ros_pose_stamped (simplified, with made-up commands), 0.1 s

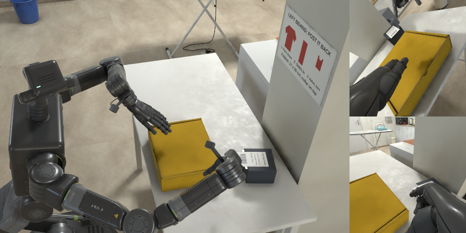R 629 -215 161, -29 52 -81, 85 53 4, 72, tips 15 -12 123, 15 105 124, 6 44 74, -10 40 66, -21 39 59. L 414 54 125, -6 3 -100, -90 43 7, 30, tips 56 -104 75, 27 -143 96, 4 -153 102, -18 -145 98, -40 -123 86. Base. Camera 256 -1066 1187, 19 73 -66, 97 -25 0
right_pose: {position: {x: 0.6295, y: -0.2148, z: 0.1610}, orientation: {x: -0.456, y: -0.834, z: -0.166, w: 0.263}}
right_gripper: {position: 0.0716}
right_thumb: {thumb_x: 0.0150, thumb_y: -0.0122, thumb_z: 0.1230}
right_index: {index_x: 0.0154, index_y: 0.1053, index_z: 0.1238}
right_middle: {middle_x: 0.0060, middle_y: 0.0435, middle_z: 0.0743}
right_ring: {ring_x: -0.0098, ring_y: 0.0400, ring_z: 0.0660}
right_little: {little_x: -0.0211, little_y: 0.0387, little_z: 0.0592}
left_pose: {position: {x: 0.4139, y: 0.0541, z: 0.1252}, orientation: {x: 0.532, y: -0.846, z: -0.031, w: 0.017}}
left_gripper: {position: 0.0295}
left_thumb: {thumb_x: 0.0556, thumb_y: -0.1038, thumb_z: 0.0747}
left_index: {index_x: 0.0268, index_y: -0.1431, index_z: 0.0965}
left_middle: {middle_x: 0.0045, middle_y: -0.1534, middle_z: 0.1019}
left_ring: {ring_x: -0.0176, ring_y: -0.1446, ring_z: 0.0975}
left_little: {little_x: -0.0403, little_y: -0.1227, little_z: 0.0855}
base: {forward: 0.0000, left: 0.0000, turn_left: 0.000}

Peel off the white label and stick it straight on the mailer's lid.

right_pose: {position: {x: 0.6331, y: -0.2168, z: 0.1600}, orientation: {x: -0.475, y: -0.815, z: -0.169, w: 0.285}}
right_gripper: {position: 0.0697}
right_thumb: {thumb_x: 0.0150, thumb_y: -0.0112, thumb_z: 0.1230}
right_index: {index_x: 0.0154, index_y: 0.1003, index_z: 0.1248}
right_middle: {middle_x: 0.0060, middle_y: 0.0435, middle_z: 0.0742}
right_ring: {ring_x: -0.0099, ring_y: 0.0402, ring_z: 0.0666}
right_little: {little_x: -0.0209, little_y: 0.0387, little_z: 0.0592}
left_pose: {position: {x: 0.4145, y: 0.0542, z: 0.1248}, orientation: {x: 0.531, y: -0.846, z: -0.032, w: 0.018}}
left_gripper: {position: 0.0292}
left_thumb: {thumb_x: 0.0558, thumb_y: -0.1042, thumb_z: 0.0748}
left_index: {index_x: 0.0268, index_y: -0.1430, index_z: 0.0966}
left_middle: {middle_x: 0.0046, middle_y: -0.1533, middle_z: 0.1020}
left_ring: {ring_x: -0.0175, ring_y: -0.1444, ring_z: 0.0978}
left_little: {little_x: -0.0401, little_y: -0.1220, little_z: 0.0859}
base: {forward: -0.0002, left: 0.0000, turn_left: 0.000}
